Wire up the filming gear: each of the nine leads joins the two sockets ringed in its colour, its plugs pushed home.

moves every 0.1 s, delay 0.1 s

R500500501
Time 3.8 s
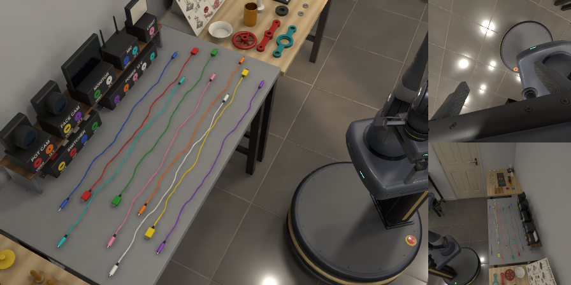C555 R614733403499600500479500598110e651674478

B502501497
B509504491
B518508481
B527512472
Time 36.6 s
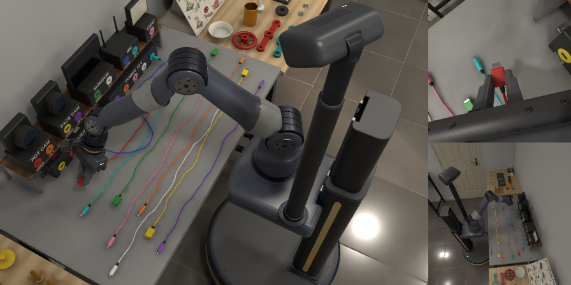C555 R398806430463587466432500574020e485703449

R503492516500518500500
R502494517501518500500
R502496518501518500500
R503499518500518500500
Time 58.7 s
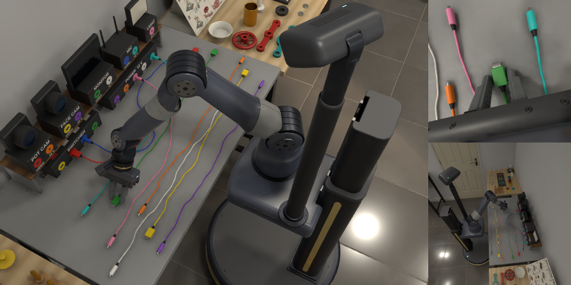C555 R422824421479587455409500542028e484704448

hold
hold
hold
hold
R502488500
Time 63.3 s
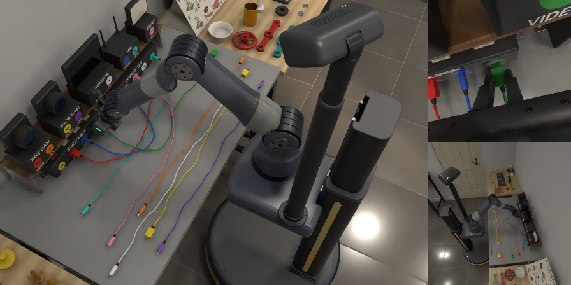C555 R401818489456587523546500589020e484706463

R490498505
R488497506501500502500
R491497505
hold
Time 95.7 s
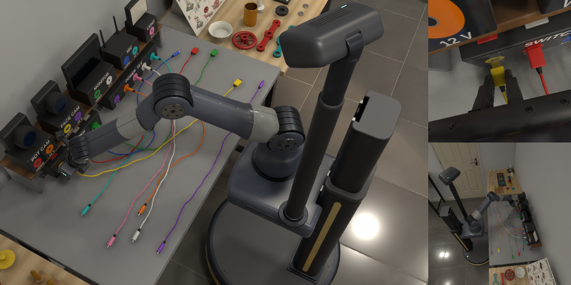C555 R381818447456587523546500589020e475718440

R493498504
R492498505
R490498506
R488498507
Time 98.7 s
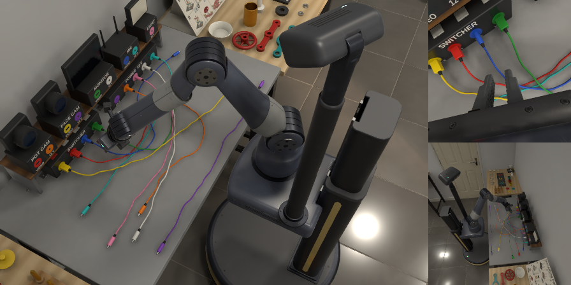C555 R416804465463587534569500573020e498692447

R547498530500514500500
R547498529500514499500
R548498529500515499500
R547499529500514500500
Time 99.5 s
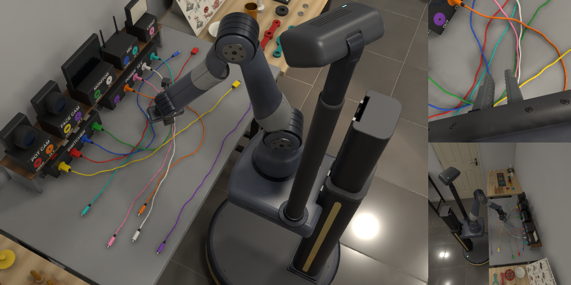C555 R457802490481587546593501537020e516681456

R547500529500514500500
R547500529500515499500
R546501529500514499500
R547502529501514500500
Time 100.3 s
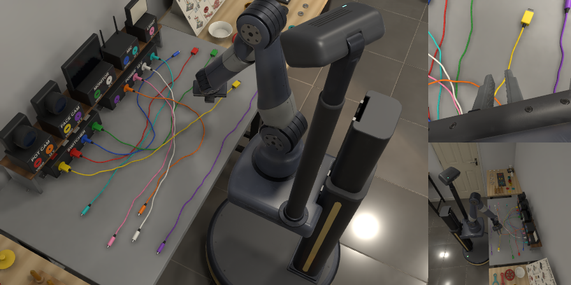C555 R501804517503587549600501493020e530678465

R545505528500514499500
R545505529501514499500
R545506529501514500500
R545506529500513500500
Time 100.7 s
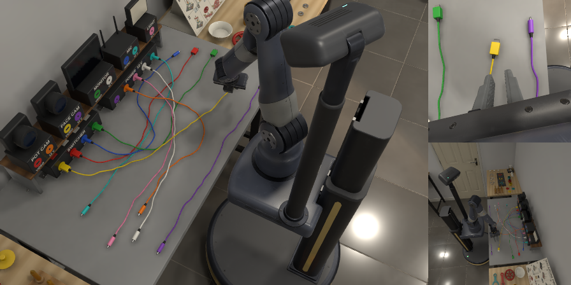C555 R521806530514587548596500472020e534679473

R546507529500511499500
R543508528501508499500
R533512522
R522514515500501500500
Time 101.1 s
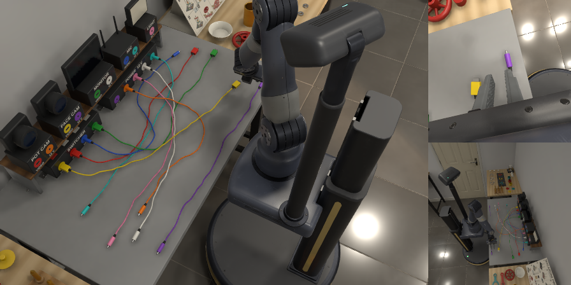C555 R539809540521587545590500457020e540681483

R510509507
hold
hold
hold
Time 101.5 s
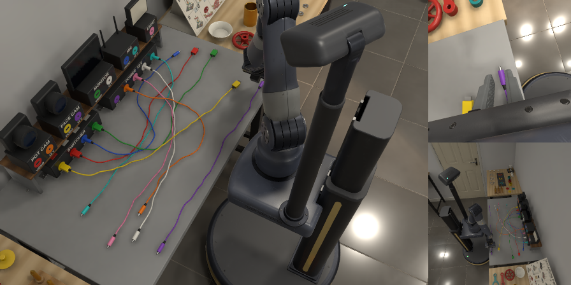C555 R547813545522587544589500455020e541684489

hold
R499500501
hold
hold
hold
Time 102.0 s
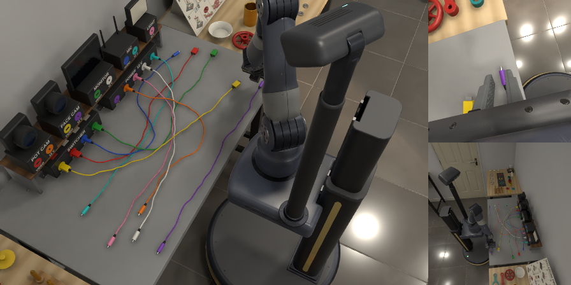C555 R547813546522587544589500455020e541684490

R500511499500501500500
R501521499500502500500
R501522499
R501517499
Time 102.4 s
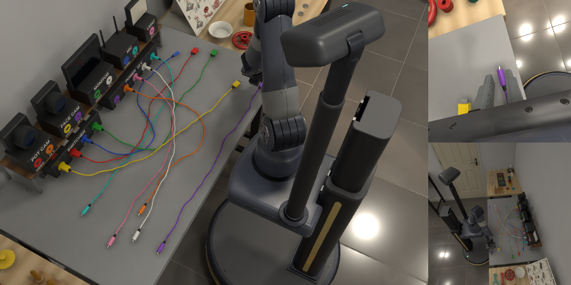C555 R547819546523587544589500454020e540687495

R500512499
R500508499
R500504500
hold
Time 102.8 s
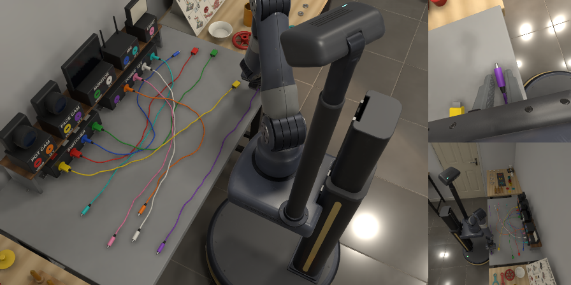C555 R547824545523587544589500454020e538691501

hold
R500501500500500500480
hold
R500501500
hold
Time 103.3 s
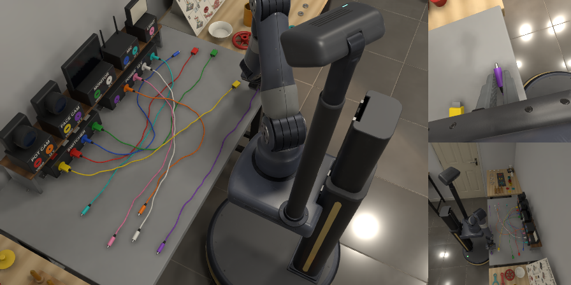C555 R547824545523586545589500454012e538691501

hold
hold
R500489500
R497475500
R489463497500496500500
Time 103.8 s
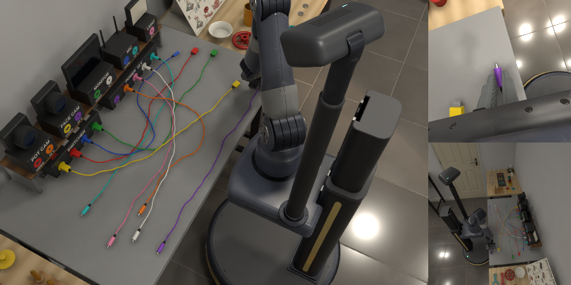C555 R547822545523587544589500454011e538690499

R479458494500492500500
R466467490500487500500
R456480487500483500500
R452490486500481500500
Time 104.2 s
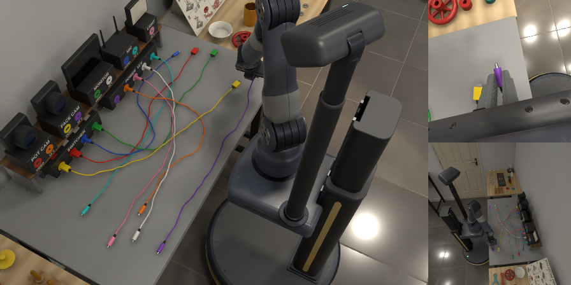C555 R538806543518587547593500464011e540680480

R451495485500480501500
R450497485500480501500
R449498485500481500500
R450499485500481500500
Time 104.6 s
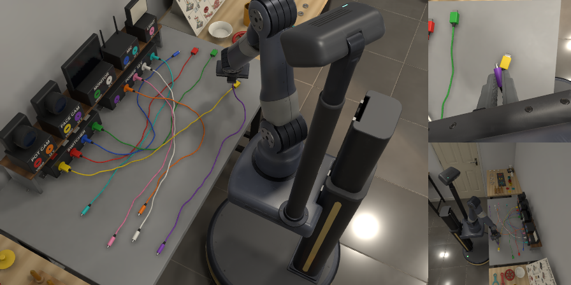C555 R516803536504586550600500493011e536678473

R450500485499480501500
R450500485499480501500
R449500485500481501500
R449501485500481500500
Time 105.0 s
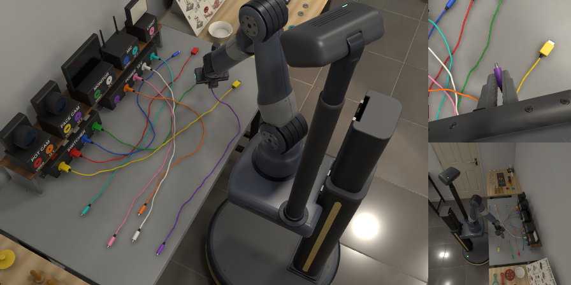C555 R494803530489587549598500522011e530679471

R450501485500481500500
R450501485500480501500
R450501486500480501500
R450503486500481501500
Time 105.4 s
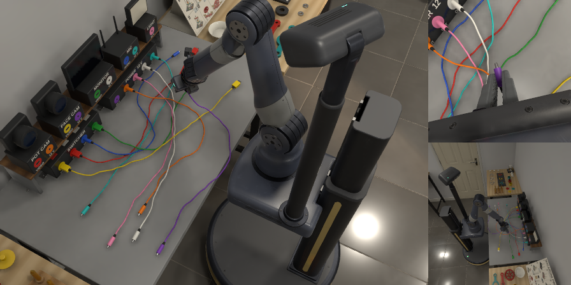C555 R471803523476586544587500549011e522681470

R451504486500481501500
R451506486500481500500
R452510486500481500500
R453517488500481500500
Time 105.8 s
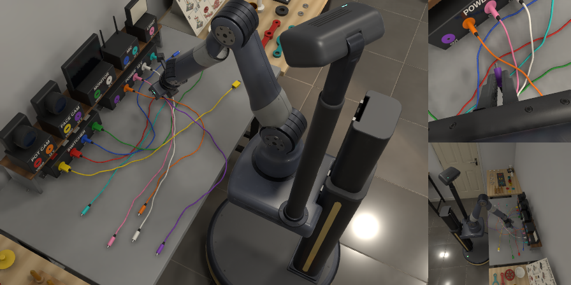C555 R449805517465587535570500572011e513686472

R456523493500482501500
R457523501500486501500
R460520508500491500500
R470513510500496500500
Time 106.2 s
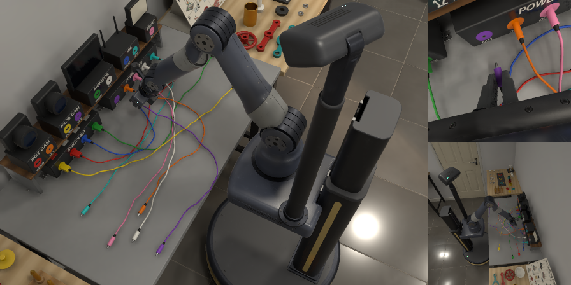C555 R431813514457587526551500586011e499696476

R479507510
R491502506
R499500502
hold
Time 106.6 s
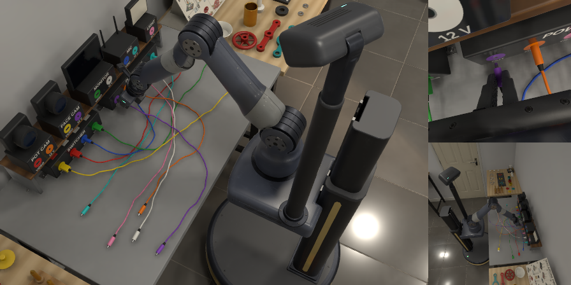C555 R418818518456587523546500589011e492703479

hold
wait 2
R502498500
hold
hold
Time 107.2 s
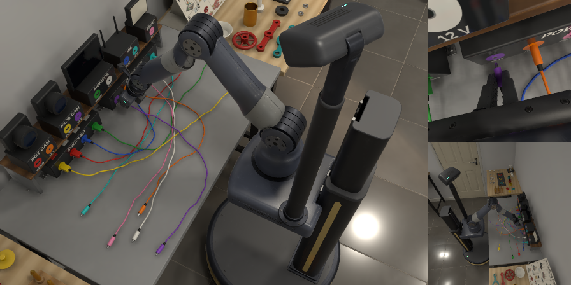C555 R419818518456587523546500589011e493703479

hold
R500500502
R498500503
R495499504
R493499504
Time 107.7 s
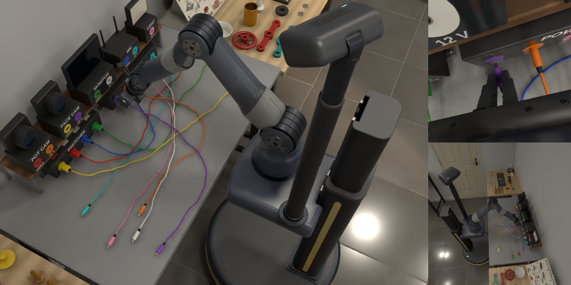C555 R418818519456587523546500589011e492703479

R492499504
R492498504
R490498506
R489497507
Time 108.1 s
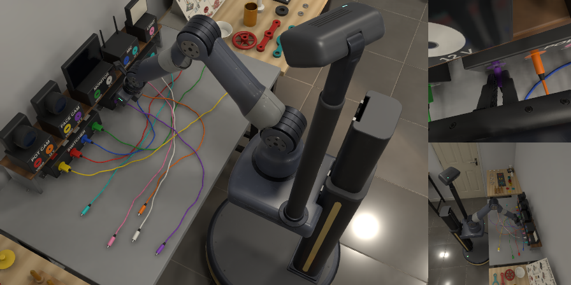C555 R415818520457587523546500589011e491705480

R492497505
hold
R497499502
R502500500
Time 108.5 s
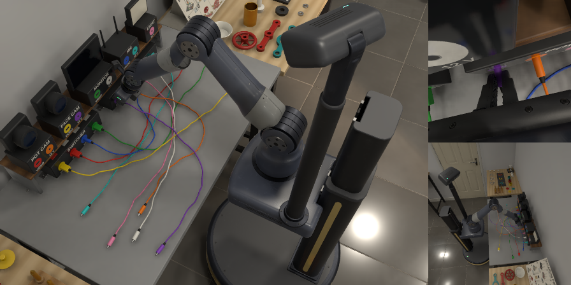C555 R415818520458588522546500589011e491705480

R503500499
R503500499
hold
hold
R503500499500500500510
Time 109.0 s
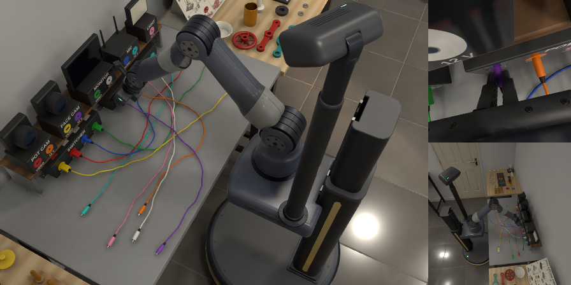C555 R415818520455586523546500589011e491705480

hold
hold
hold
hold
hold
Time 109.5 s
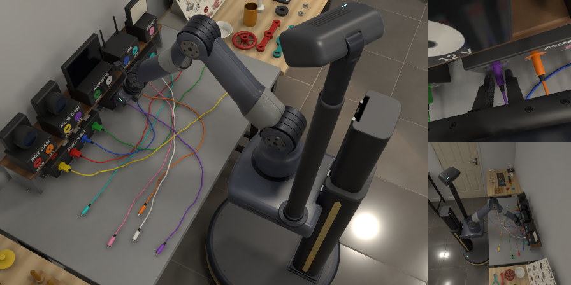C555 R415818520456586523546500589021e491705480

R505490498
R511480494500499500500
R517474482500497500500
R520474470500495500500
R520478459500490500500
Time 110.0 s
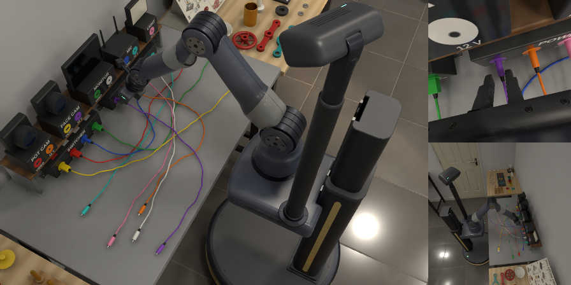C555 R418813518455586523545500589021e496698477

R519485452500486500500
R517491449500483500500
R516494448499482500500
R516496447499482499500
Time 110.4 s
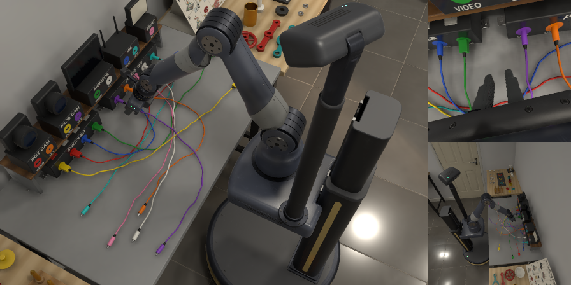C555 R427804496451586514526499596021e506689468

R516497448500483499500
R516497447500482500500
R516497447499482500500
R515498447499482500500
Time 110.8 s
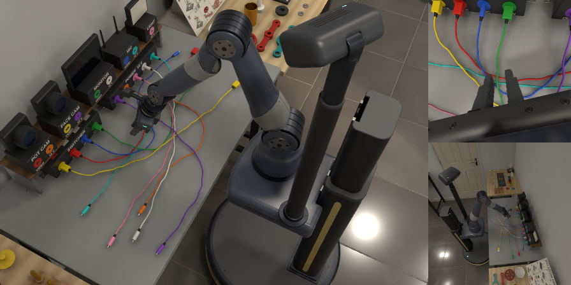C555 R434803473450587500500499600021e511684460

R515499447500482500500
R516499447500482500500
R516499448499482500500
R515500448499482500500
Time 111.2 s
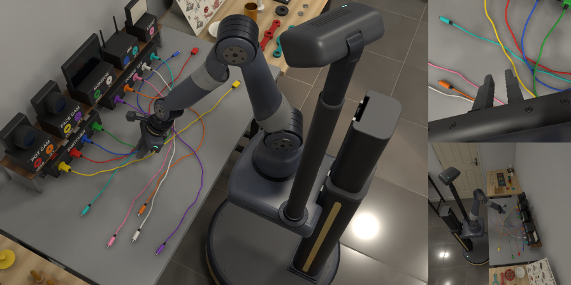C555 R441803449452587487473499596021e515682452

R516501447500482500500
R515502448500483500500
R515503448499482499500
R516504448499482499500
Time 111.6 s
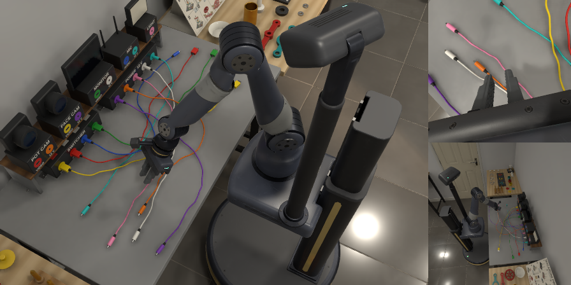C555 R446803429456587476451499587021e517681445

R516505448499482500500
R515506449500482500500
R515508448500483500500
R515509448499485500500
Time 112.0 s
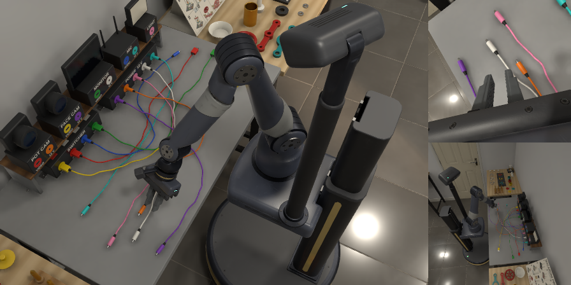C555 R454806403466587464427500569021e515682437

R514510452499488500500
R511513463499493500500
R507514477
R503509490500500500500
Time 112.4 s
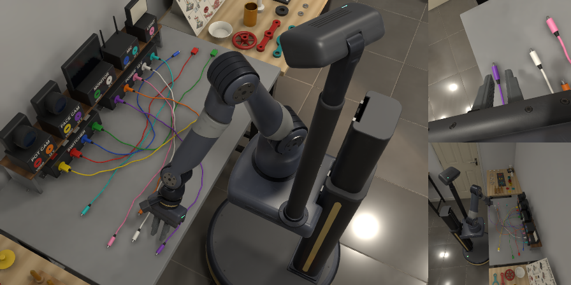C555 R459810384472587459417500555021e512686426

hold
hold
hold
hold
hold
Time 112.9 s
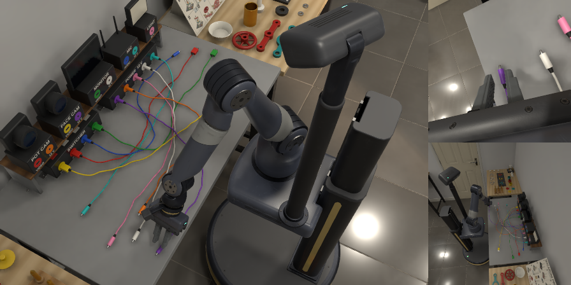C555 R460813380473587458416500555021e510688424

R499499501
hold
hold
hold
R501510500
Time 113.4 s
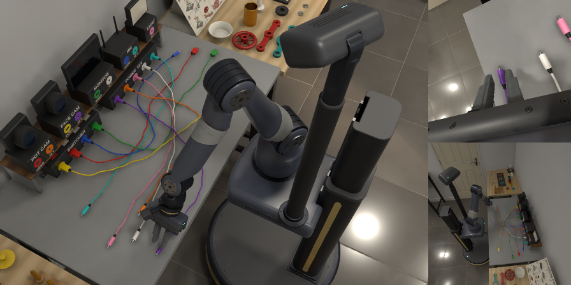C555 R460813380473587458416500555021e510688424

R501520500
R501521500500499500500
R501517501
R501512501
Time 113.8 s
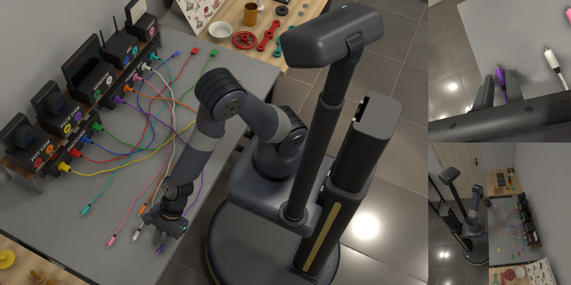C555 R460820379473587458416500554021e505692421

R501508501
hold
R501501501
hold
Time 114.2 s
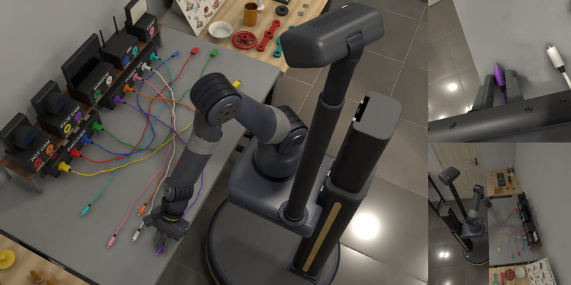C555 R460824379473586458416500554021e502694419

R501501501500500500479
hold
hold
hold
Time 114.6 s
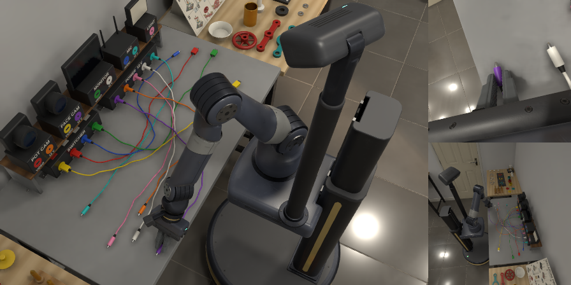C555 R460824379473586458416500554011e502694419

hold
hold
R499489502
R497476506500501500500
R490468518500505500500
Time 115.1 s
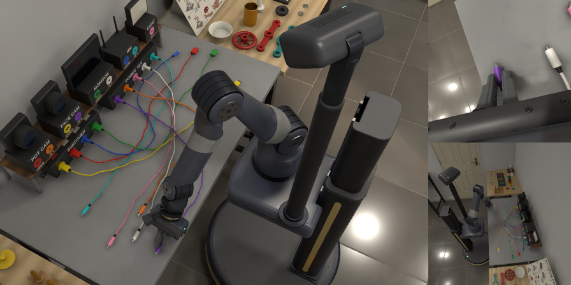C555 R460821380473586458416500554011e504693420

R484468530500510500500
R480473537500515500500
R479480538500518500500
R478485539500519500500
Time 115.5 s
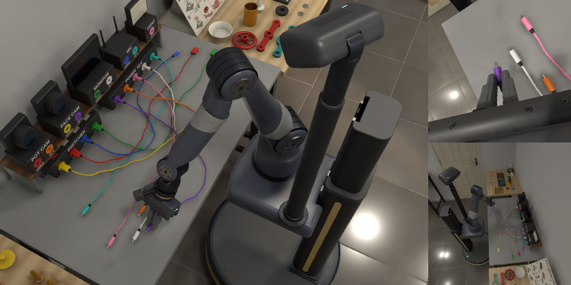C555 R453808393466587463426500568011e511685431

R477487540500520500500
R478489540500520501500
R478490541500519501500
R478490541500519500500
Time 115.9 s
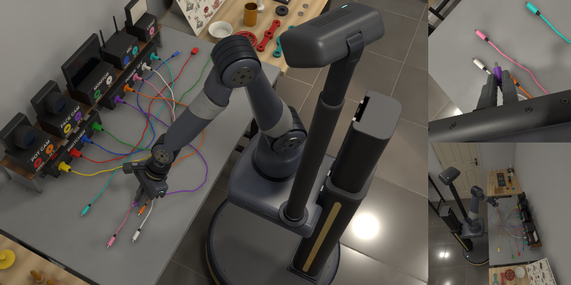C555 R444804408458587473446500584011e514683437

R478491541500520500500
R478491540500520500500
R478490541500519500500
R478490541500519500500
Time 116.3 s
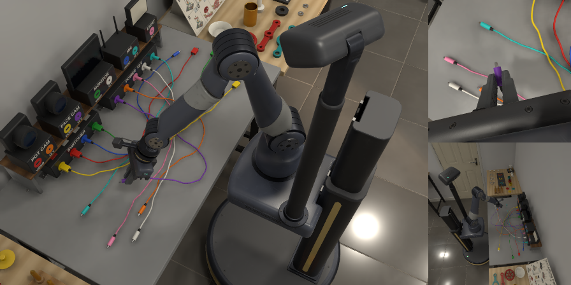C555 R433799428452587488476500597011e514682443

R478491541500520500500
R478491541500520500500
R477490541500520500500
R477490540501519500500
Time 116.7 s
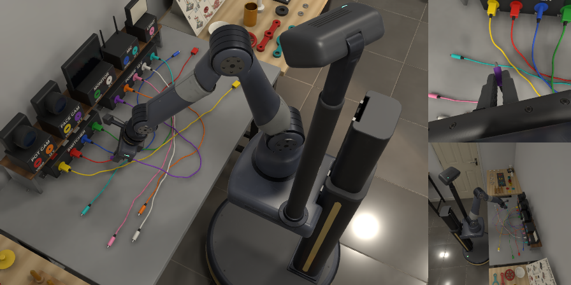C555 R423795446450587502506501600011e511683447

R476491539501519500500
R474492538500519500500
R473492538500519501500
R470493537500515501500
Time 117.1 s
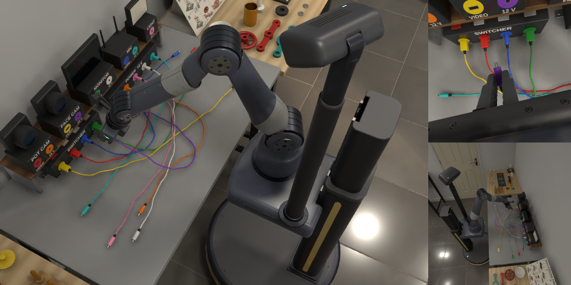C555 R411791463454587517534500594011e505687450

R468494533500510500500
R472496524500505500500
R480498514
R491499507
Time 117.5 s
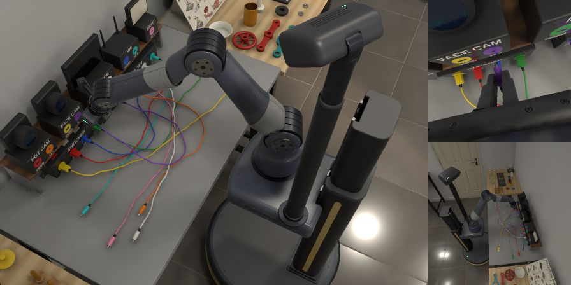C555 R398789476456587523546500589011e496693454

hold
hold
R501499499
hold
